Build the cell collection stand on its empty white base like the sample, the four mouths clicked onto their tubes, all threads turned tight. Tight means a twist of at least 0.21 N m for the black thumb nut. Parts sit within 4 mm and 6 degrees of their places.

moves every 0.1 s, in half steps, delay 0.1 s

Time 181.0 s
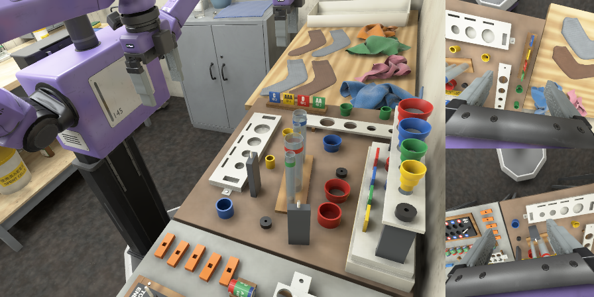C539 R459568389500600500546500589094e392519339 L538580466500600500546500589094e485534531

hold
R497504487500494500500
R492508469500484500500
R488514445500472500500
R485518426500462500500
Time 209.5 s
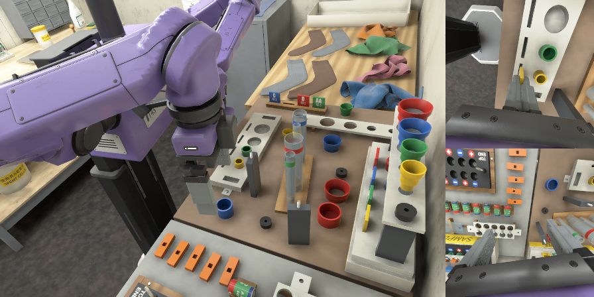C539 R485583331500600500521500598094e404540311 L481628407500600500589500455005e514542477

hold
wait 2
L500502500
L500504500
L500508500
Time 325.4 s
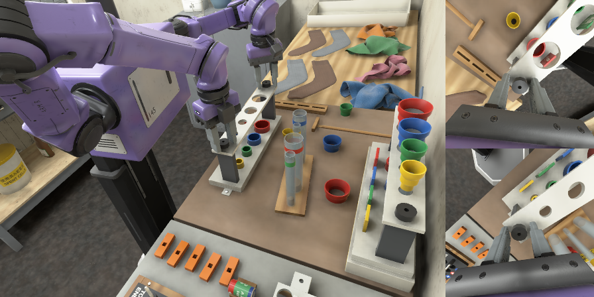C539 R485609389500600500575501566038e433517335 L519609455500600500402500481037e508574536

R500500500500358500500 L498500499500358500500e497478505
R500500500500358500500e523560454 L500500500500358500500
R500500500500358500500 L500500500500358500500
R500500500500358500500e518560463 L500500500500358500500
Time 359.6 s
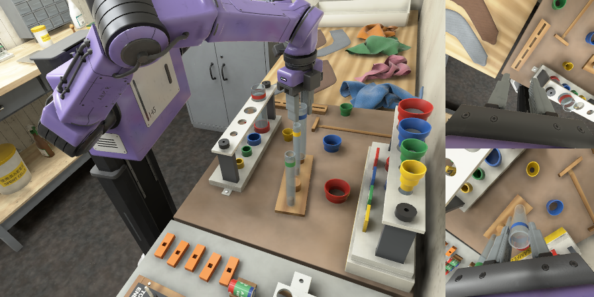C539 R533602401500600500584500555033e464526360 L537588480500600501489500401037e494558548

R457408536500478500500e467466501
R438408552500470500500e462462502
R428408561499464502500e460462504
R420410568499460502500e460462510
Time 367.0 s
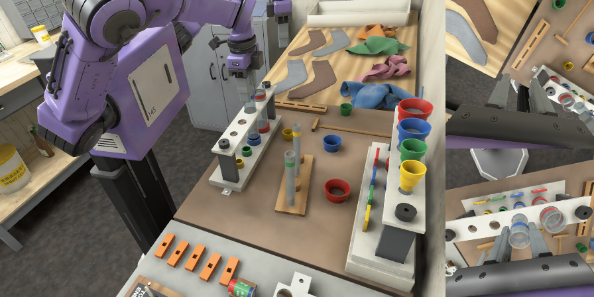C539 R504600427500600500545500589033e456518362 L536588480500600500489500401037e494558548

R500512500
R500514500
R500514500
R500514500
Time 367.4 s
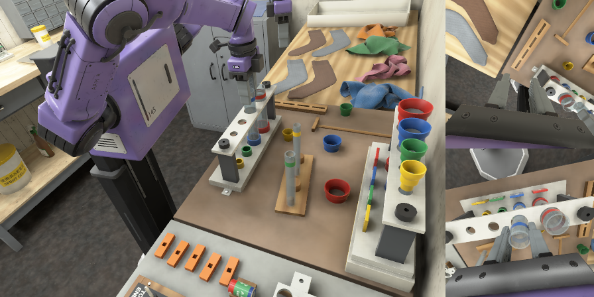C539 R504602427500600500545500589033e457519363 L536588480500600500489500401037e494558548

R498514499
R498514499
R498514499e509508496
R500514500
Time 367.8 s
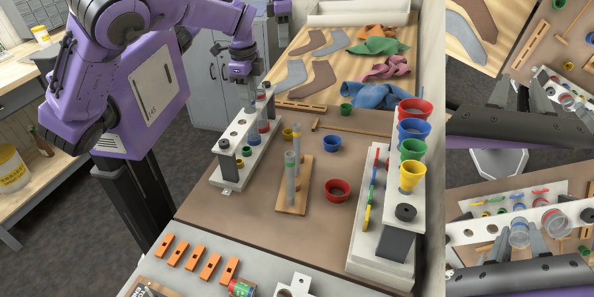C539 R504605427500600500545500589033e457519363 L536588480500600500489500401037e494558548

R500514500
R500514500
R500514500
R500514500
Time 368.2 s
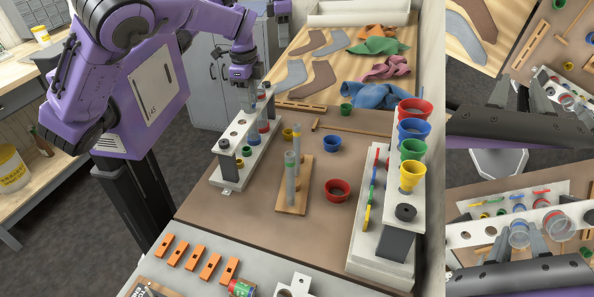C539 R504607427500600500545500589033e459520363 L537588480500600500489500401037e494558548

R500510500
hold
R500502500
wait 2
R500502500500500500510
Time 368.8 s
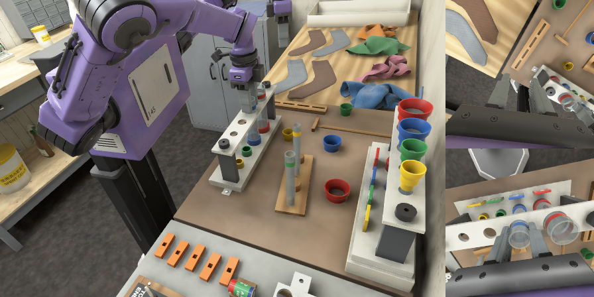C539 R504609427500600500545500589033e459521363 L536588480500600500489500401037e494558548

hold
hold
hold
R498482499
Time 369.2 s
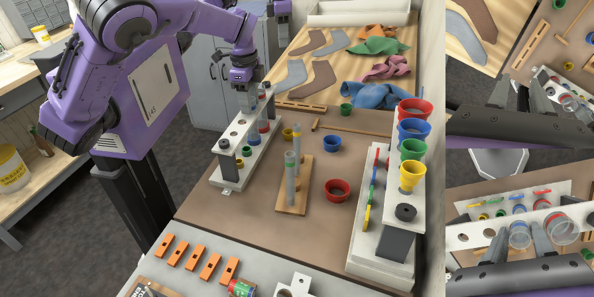C539 R504609427500600500545500589043e459521363 L537588480500600500489500401037e494558548

R499454498
R507430489
R517424476e479488478
R534436449e487498465
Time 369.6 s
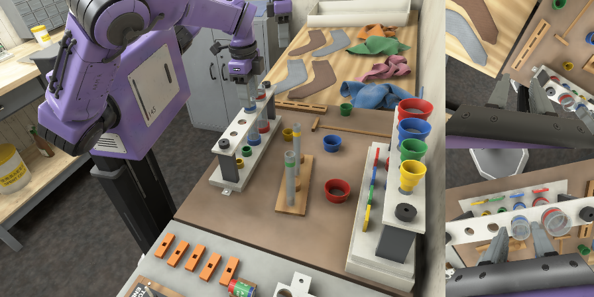C539 R504602426501600500545500589043e457519363 L537588480500600500489500401037e494558548

R553454419e495510451
R569468396e498518446
R577476384e502524447
R579478382499500502489e505526452
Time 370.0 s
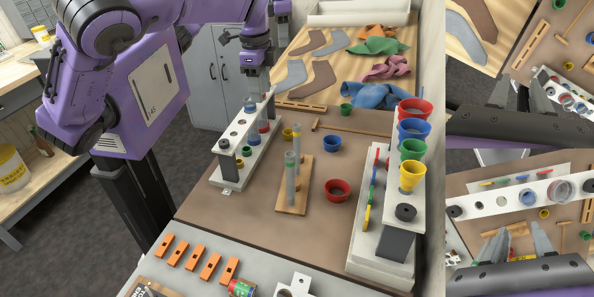C539 R513594413500600500545499589043e455520356 L536588480500600500489500401037e494558548

R577480384e507528458
R569490396e511528466
R556506414
R539524440
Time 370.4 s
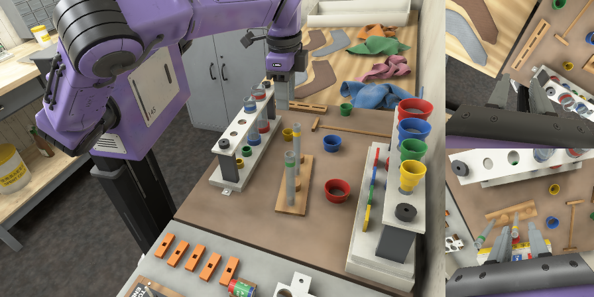C539 R525591395499600501545500589032e456524348 L536588480500600500489500401037e494558548

R521538466
R510536486
R503524497
hold
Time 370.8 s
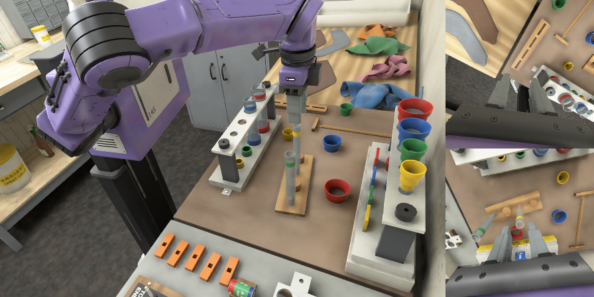C539 R529596389499600500545500589032e458528346 L536588480500600500489500401037e494558548

hold
hold
hold
R498526501500502500500
R498552501
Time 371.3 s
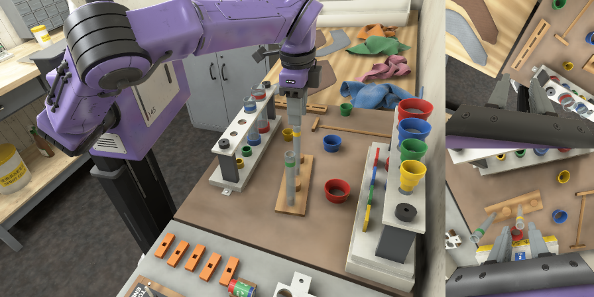C539 R529597389500600500545500589032e459528346 L536588480500600500489500401037e494558548

R498568501e515524492
R500562500
R500540500
R500520500501500498500
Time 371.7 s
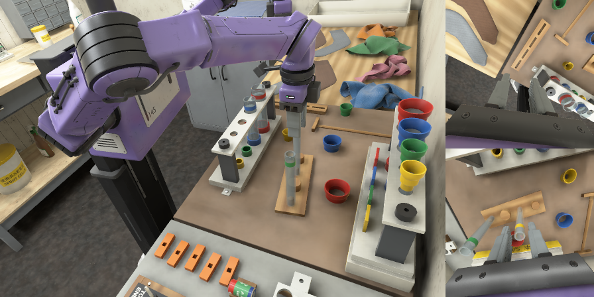C539 R529607390499600500546500589032e461531345 L537588480500600500489500401037e494558548

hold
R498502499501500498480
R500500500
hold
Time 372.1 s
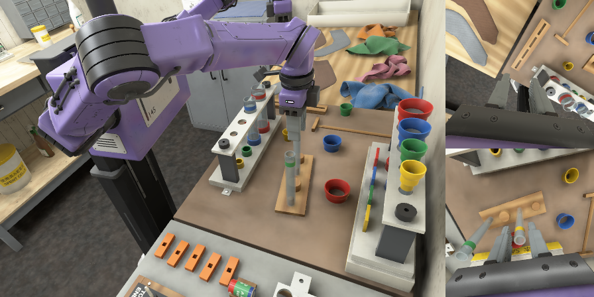C539 R529609390500600500546500589019e461532344 L536588480500600500489500401037e494558548

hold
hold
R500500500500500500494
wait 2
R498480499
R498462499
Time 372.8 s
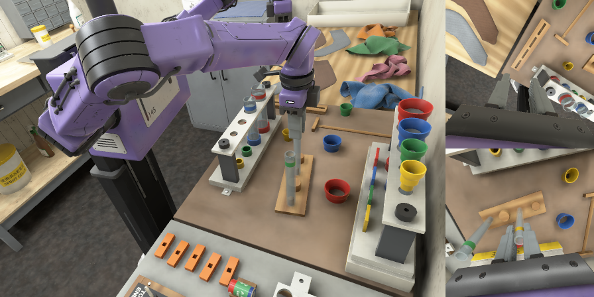C539 R529609390500600500546500589017e461532344 L536588480500600500489500401037e494558548

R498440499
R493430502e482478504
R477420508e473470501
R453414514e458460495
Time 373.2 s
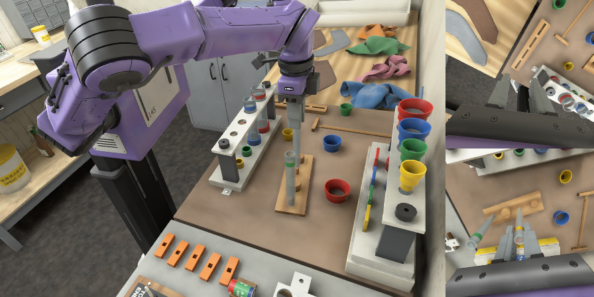C539 R528599390501600500546499589018e459529345 L536588480500600500489500401037e494558548

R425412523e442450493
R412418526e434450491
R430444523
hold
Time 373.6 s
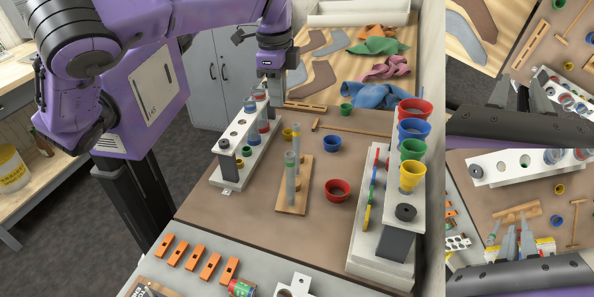C539 R517586393501600500546499589011e451521344 L536588480500600500489500401037e494558548

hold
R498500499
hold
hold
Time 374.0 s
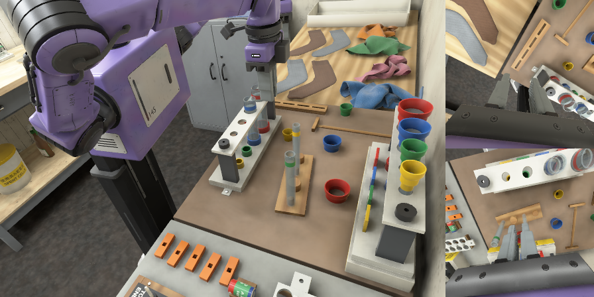C539 R514584394500600500546500589011e447519344 L537588480500600500489500401037e494558548

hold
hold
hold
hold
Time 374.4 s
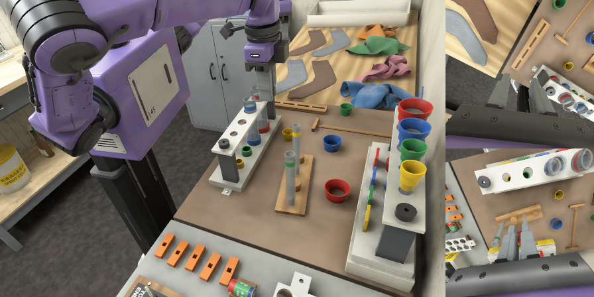C539 R514584394500600500546500589011e447519344 L536588480500600500489500401037e494558548

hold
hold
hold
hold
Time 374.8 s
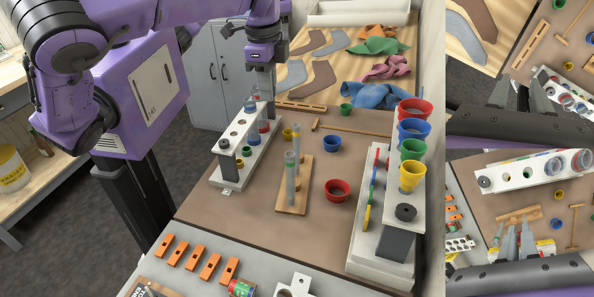C539 R514584394500600500546500589011e447519344 L536588480500600500489500401037e494558548

R500500500500500500516
hold
hold
hold
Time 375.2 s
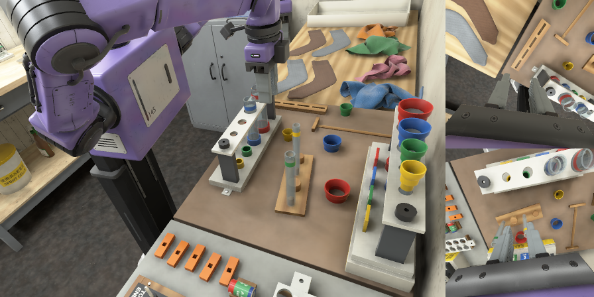C539 R514584394500600500546500589027e447519344 L536588480500600500489500401037e494558548

R500500500500500500505
R502488501
R502470499
R511468497
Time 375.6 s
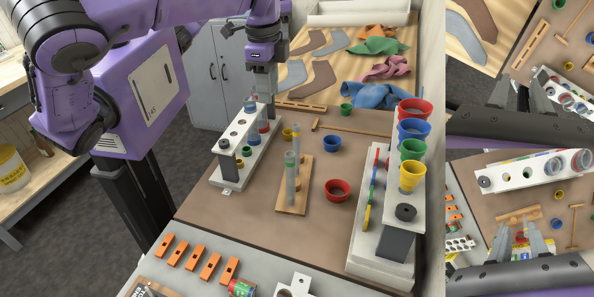C539 R514583394500600500546500589032e447519344 L537588480500600501489500401037e494558548

R525480492
R543512487
R563546480e548532507
R568570479e555542504
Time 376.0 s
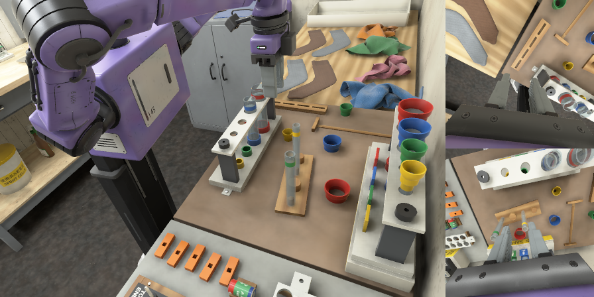C539 R518581393500600500546500589032e448519345 L536588480500600500489500401037e494558548

R559582481e552544499
R540576488e538536498
R520562493e526526497
R507542498
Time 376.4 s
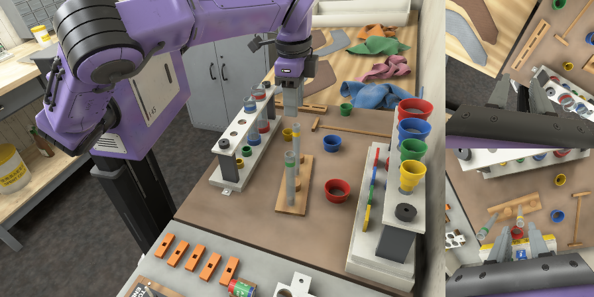C539 R527593390500600500546500589032e456525346 L537588480500600501489500401037e494558548

hold
hold
R500502500
hold
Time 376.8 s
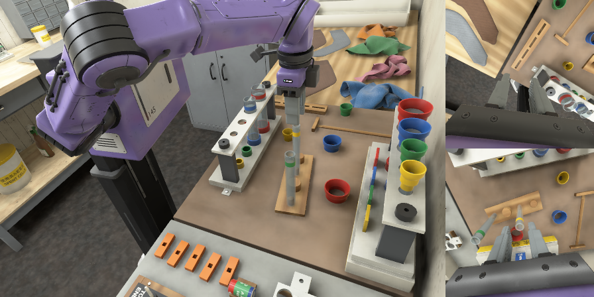C539 R528597390500600500546500589032e458527345 L537588480500600500489500401037e494558548

hold
R501526498
R503552497499498502500
R503568497
R502564499e518524496
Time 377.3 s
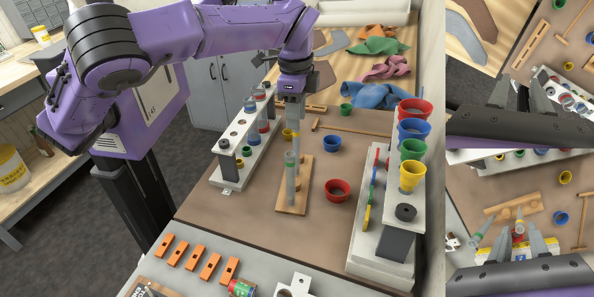C539 R528602390500600500545500589032e459528345 L536588480500600500489500401037e494558548

R500542500e510518494
hold
hold
R498500499501500498480
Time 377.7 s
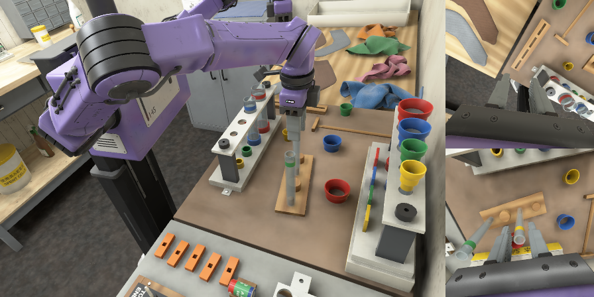C539 R528608390499600500545500589032e461531345 L537588480500600500489500401037e494558548

hold
R500500500
hold
R500500500500500500494
R500500500
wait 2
R500482500
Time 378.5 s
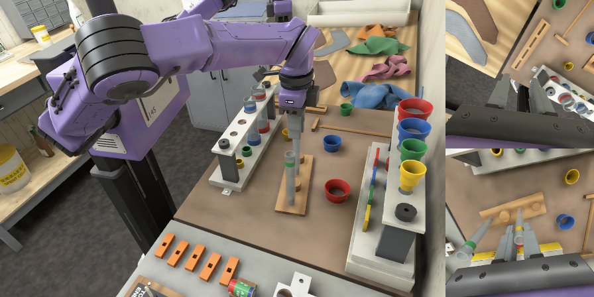C539 R528608390500600500545500589017e461531344 L536588480500600500489500401037e494558548

R500462500
R500440500
R494430500e482476506
R475420508e473468501
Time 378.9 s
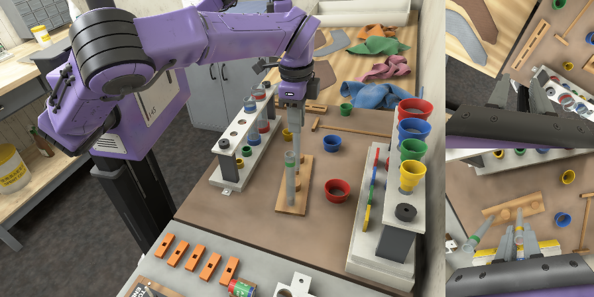C539 R528602390500600500545500589017e460530345 L537588480500600500489500401037e494558548

R452414516e459460497
R427412524e444450493
R407414529e432448492
R396418532e425450492
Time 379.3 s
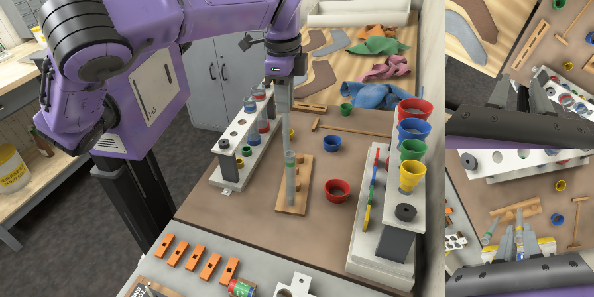C539 R521589392500600500545500589017e454523344 L537588480500600500489500401037e494558548

R392420533e423454494
R394422534e424458496
R396428532e428464499
R407442529e438472500
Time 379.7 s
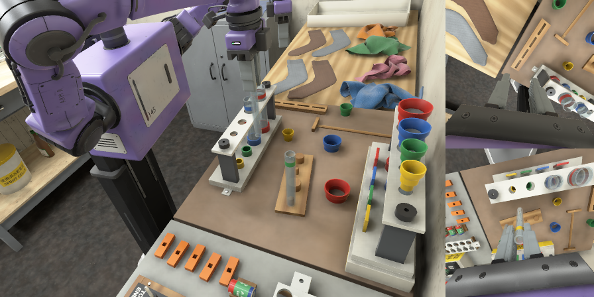C539 R504576398501600500545500589017e441516343 L536588480500600500489500401037e494558548

R423462523e451480499
R448492517e472490497
R470518511e489498495
R486532505e502504494
